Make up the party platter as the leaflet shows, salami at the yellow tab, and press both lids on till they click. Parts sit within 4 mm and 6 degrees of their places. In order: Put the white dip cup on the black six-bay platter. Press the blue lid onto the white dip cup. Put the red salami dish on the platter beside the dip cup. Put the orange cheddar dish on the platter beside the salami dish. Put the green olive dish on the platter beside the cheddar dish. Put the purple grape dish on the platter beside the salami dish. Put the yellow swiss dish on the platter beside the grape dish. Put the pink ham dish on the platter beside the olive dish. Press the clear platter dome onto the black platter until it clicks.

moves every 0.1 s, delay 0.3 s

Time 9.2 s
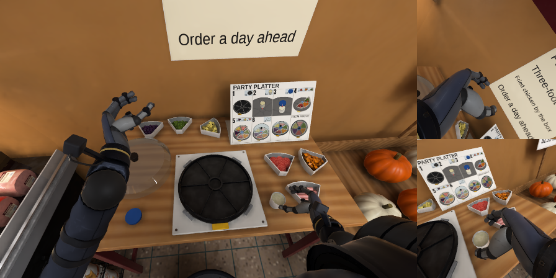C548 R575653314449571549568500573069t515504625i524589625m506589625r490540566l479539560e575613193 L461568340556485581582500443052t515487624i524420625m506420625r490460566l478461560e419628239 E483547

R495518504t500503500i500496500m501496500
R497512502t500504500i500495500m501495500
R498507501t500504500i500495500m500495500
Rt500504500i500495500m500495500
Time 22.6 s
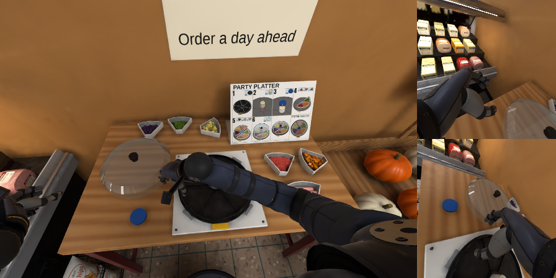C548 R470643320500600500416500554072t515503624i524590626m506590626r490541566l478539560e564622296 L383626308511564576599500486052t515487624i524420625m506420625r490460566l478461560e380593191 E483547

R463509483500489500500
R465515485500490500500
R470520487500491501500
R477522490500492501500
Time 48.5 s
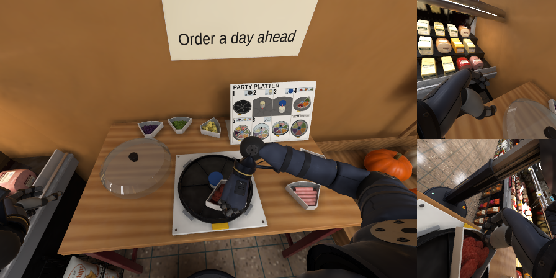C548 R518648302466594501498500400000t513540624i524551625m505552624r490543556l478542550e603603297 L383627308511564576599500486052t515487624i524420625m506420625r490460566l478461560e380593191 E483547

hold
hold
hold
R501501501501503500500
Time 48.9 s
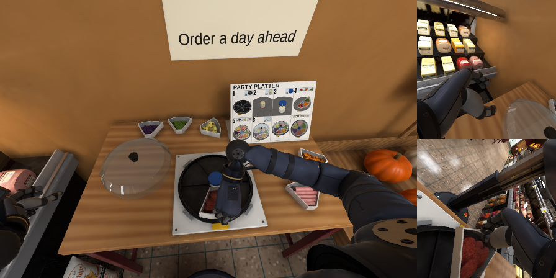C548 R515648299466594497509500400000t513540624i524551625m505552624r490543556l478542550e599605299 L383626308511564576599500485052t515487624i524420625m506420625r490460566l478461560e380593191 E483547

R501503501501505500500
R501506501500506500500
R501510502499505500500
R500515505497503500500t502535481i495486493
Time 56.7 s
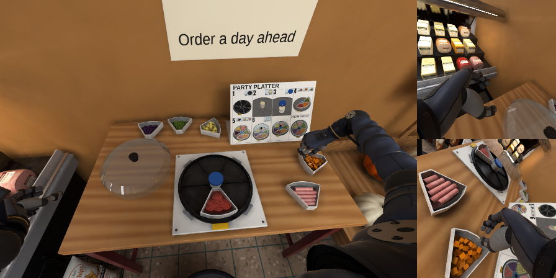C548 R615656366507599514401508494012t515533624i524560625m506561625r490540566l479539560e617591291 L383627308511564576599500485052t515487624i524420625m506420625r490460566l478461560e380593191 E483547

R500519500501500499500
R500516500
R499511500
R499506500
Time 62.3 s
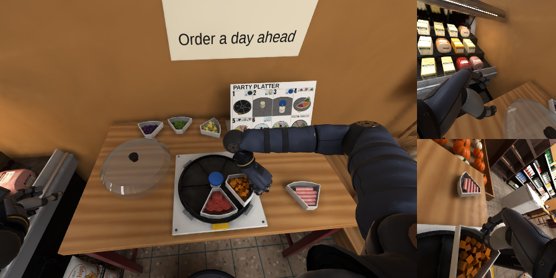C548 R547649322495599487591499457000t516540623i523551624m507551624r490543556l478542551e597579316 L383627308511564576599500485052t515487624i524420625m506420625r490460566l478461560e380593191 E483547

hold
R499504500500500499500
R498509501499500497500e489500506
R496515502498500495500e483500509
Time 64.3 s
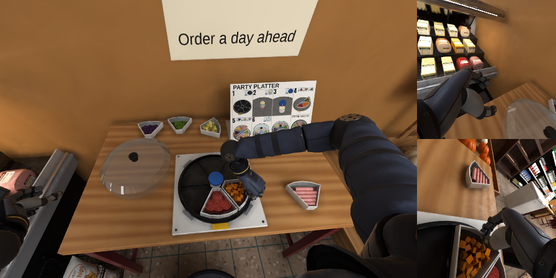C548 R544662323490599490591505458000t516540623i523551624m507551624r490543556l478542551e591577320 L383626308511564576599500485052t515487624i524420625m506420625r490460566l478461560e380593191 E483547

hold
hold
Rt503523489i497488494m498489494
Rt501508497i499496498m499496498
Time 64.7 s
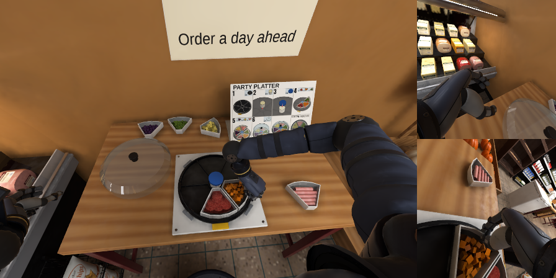C548 R544663323488599490591507458000t516540623i523551624m507551624r490543556l478542551e592577319 L383626308511564576599500485052t515487624i524420625m506420625r490460566l478461560e380593191 E483547

Rt500499500i500501500m500501500
Rt500498500i500502500m500502500
R500499500t500498500i500502500m500503500
hold
hold
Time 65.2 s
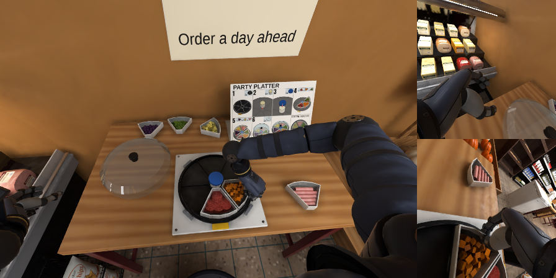C548 R544663323488599490591507458000t516538623i523553625m508552624r490543556l478542551e592577319 L383626308511564576599500485052t515487624i524420625m506420625r490460566l478461560e380593191 E483547

R500494499t500501500
R501486500t499500500i500502500m499503500r500499502l501498503
R503474502503499498500t499499501i500503501m499503501r500498506l500499503
R507463503507497496500t499496501i500505501m499505501r500499504l501498505
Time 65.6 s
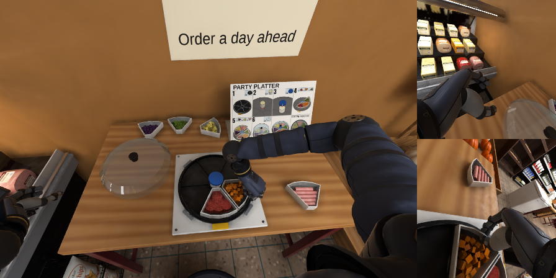C548 R544662323488599490591507458003t516537623i523554624m508555624r490543556l478542551e592577319 L383626308511564576599500485052t515487624i524420625m506420625r490460566l478461560e380593191 E483547

R514457506513493494500i500504501l500499503e510470501
R521458509520489492500r500500502l500500503e509458502
R528467512526486491500l500500502e511462498
R533475513529484490500i501501500r500500502
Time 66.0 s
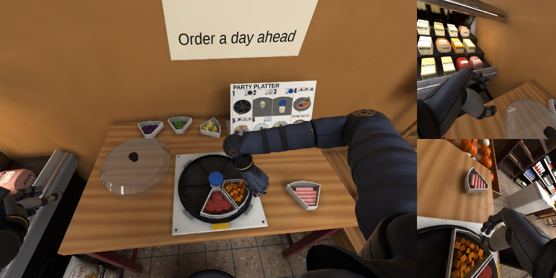C548 R547649325492600498592507462009t515535624i523558625m507559625r490541561l478540555e597568319 L383626308511564576599500485052t515487624i524420625m506420625r490460566l478461560e380593190 E483547

R534480514531484492500r500500502l501500501
R534484515532484494500r500500502l501500501
R532486513530485496500r500500502e531505474
R528488511527487498500l500499501e532506471
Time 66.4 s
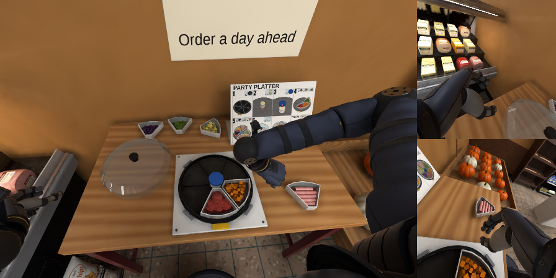C548 R560635332501593537599504486012t515533624i524560626m507560625r490541563l478540558e605557316 L383627308512564576599499485052t515487624i524420625m506420625r490460566l478461560e381593191 E483547

R520492508519491499500r500499501e525506475
R512495505512495500500r500499501e518506481
R506498502e510506488
R502500501502499499500e503502497
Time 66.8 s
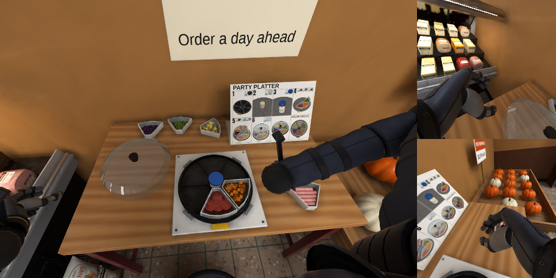C548 R572628338494570571600501508012t515533624i524560626m507560625r490541565l478539559e617558304 L383627308512564576599500485052t515487624i524420625m506420625r490460566l478461560e380593191 E483547

hold
R500500500500500500500
B500500501
B500500511
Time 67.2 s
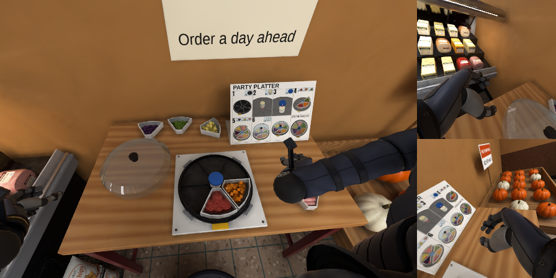C548 R574627339491564576599500512012t515533624i524560626m507560625r490540566l478539559e620559301 L383626308511564576599500485052t515487624i524420625m506420625r490460566l478461560e380593191 E483547

B500500528
R499500500 L499501499 B500500545
B500500552
R498499500 L498500499 B500500549
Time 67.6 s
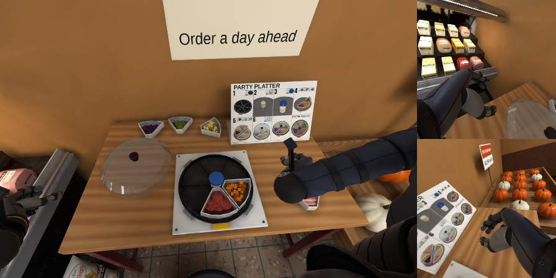C548 R574627339491564576599500512012t515533624i524560626m507560625r490540566l478539559e618559303 L383626308511564576599500485052t515487624i524420625m506420625r490460566l478461560e380593189 E483547

B500500536
B500500518
L503499501 B507500504
R502501500 B522500499
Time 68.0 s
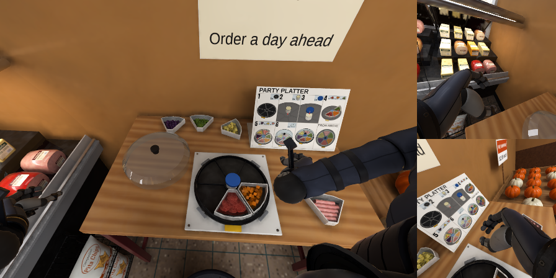C548 R574627339491564576599500512012t515533624i524560626m507560625r490540566l478539559e619559303 L383626308512564576599499485052t515487624i524420625m506420625r490460566l478461560e381593189 E483547

B536500499
L497504507 B542500499
L497504506499500500500 B540500499
B529500500
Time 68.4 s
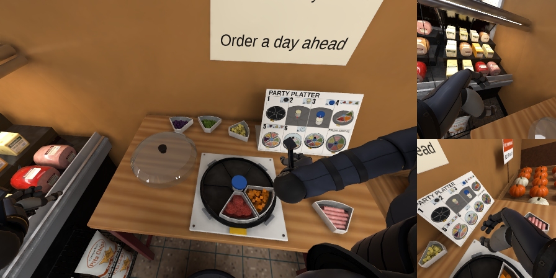C547 R574626340491564577599500511012t515533624i524560626m507560625r490540566l478539559e618559306 L382625309511563577599500485052t515487624i524420625m506420625r490460566l478461560e378593195 E483547

B513500501
B502500509
B499500524
B499500541
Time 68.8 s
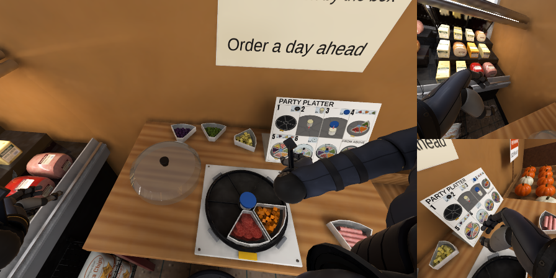C548 R575627338492565576599500511012t515533624i524560626m507560625r490540566l478539559e621559299 L383627307512565575599499485052t515487624i524420625m506420625r490460566l478461560e381593188 E483547

R497501504 L497502503 B500500553
R497501505 L497502503 B500500562
B500500567
R500499497 L500499496 B500500566
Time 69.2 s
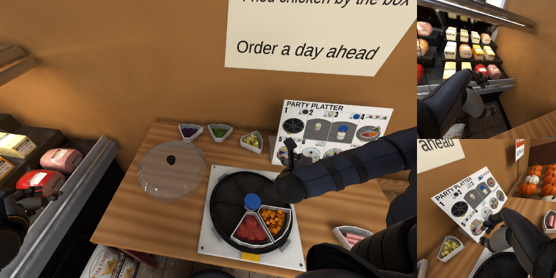C547 R574627340491564576599500512012t515533624i524560626m507560625r490540566l478539559e617559305 L383626308511564576599500486052t515487624i524420625m506420625r490460566l478461560e380593189 E483547

B500500560
B500500550
L501500503 B500500537
B500500521
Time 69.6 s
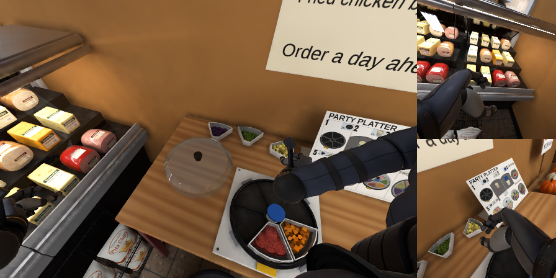C548 R574627340491564576599500511012t515533624i524560626m507560625r490540566l478539559e618559305 L383626308511564576599500485052t515487624i524420625m506420625r490460566l478461560e381592188 E483547

R502500499
R503499498 L502499500
hold
hold
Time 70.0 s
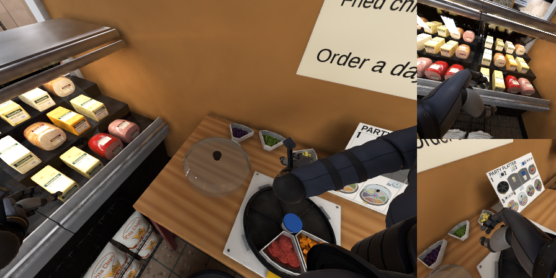C548 R574627339492564576599500511012t515533624i524560626m507560625r490540566l478539559e620559301 L383626308511564576599500485052t515487624i524420625m506420625r490460566l478461560e380593190 E483547

hold
hold
hold
hold
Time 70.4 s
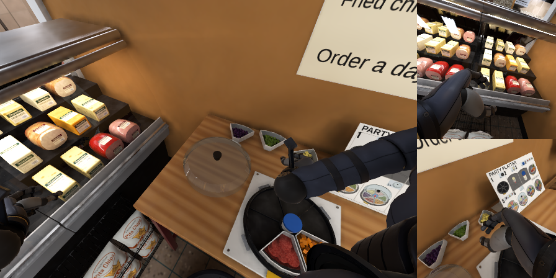C548 R574627339491564576599500511012t515533624i524560626m507560625r490540566l478539559e620559301 L383626308511564576599500486052t515487624i524420625m506420625r490460566l478461560e380593191 E483547

E494501
E473506
E441513
E408520
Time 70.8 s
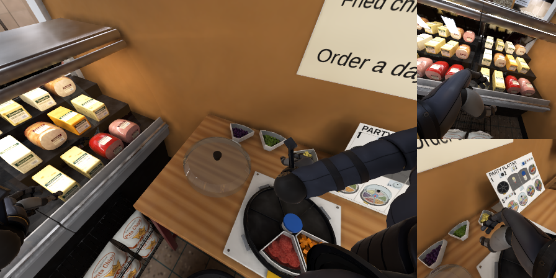C548 R574627339491564576599500512012t515533624i524560626m507560625r490540566l478539559e620559301 L383626308511564576599500486052t515487624i524420625m506420625r490460566l478461560e380593191 E483547

E383526
E372528
E376527
E395523
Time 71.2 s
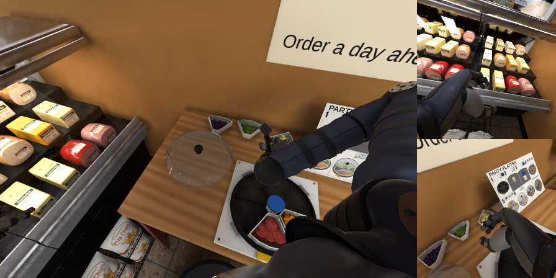C551 R542625355471564571593500538012t515533624i524560626m507560625r490540566l478539559e596558330 L366625273490564576599500513052t515487624i524420625m506420625r490460566l478461560e395592159 E467551

E428516
hold
hold
hold
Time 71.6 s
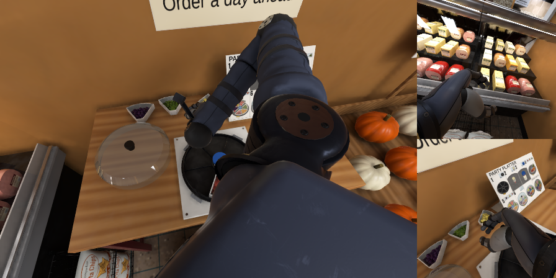C558 R474623359440564548562500579012t515533624i524560626m507560625r490540566l478539559e533555364 L362623201454564562580500560052t515487624i524420625m506420625r490460566l478461560e443590116 E438557

hold
hold
hold
hold
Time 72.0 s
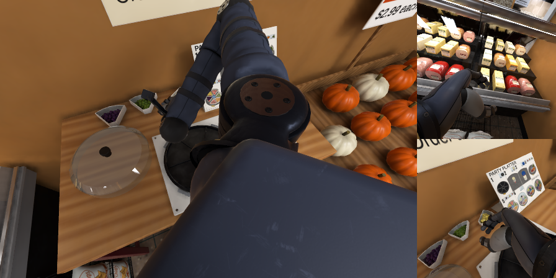C559 R463623356436564542555500584012t515533624i524560626m507560625r490540566l478539559e521555366 L365622188449564557574500567052t515487624i524420625m506420625r490460566l478461560e453589111 E432558

hold
R498499500500500502500
R495499499499501504500
R492499498498502507500
R488498497497502510500
R485496496496503513500
R482495496495504516500e495507499
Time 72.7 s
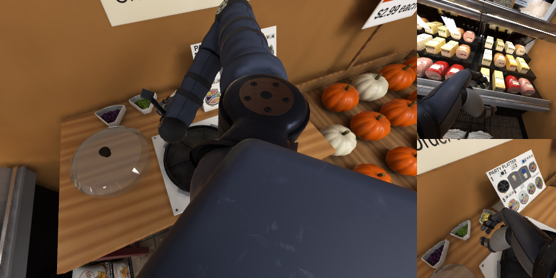C559 R461622355433561542556504583012t515533624i524560626m507560625r490540566l478539559e520555366 L365622188449564557574500567052t515487624i524420625m506420625r490460566l478461560e453589111 E432558

R480495495494505518500e496509500
R478494494492505521500
R476493492491506524500
R474493491489507525500e490511498
